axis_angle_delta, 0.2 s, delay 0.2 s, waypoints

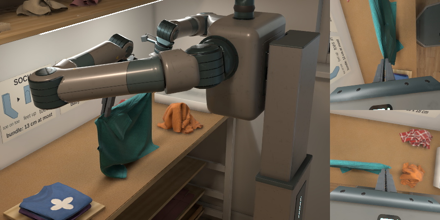R 495 -161 248, 29 0 -96, 0 -100 0, 3. L 493 156 257, 29 0 -96, -96 0 -29, 4. Base. Camera -471 1395 892, 47 -80 -37, -87 -50 -1

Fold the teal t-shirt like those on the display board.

right position: 4.5 0.3 -5.0; rotation: 0.12 -0.99 -0.06 1.0; gripper: 0.6
left position: 4.5 0.3 -5.0; rotation: -0.05 -0.96 -0.29 1.1; gripper: 0.6
base: 0.1 -0.1 0.0
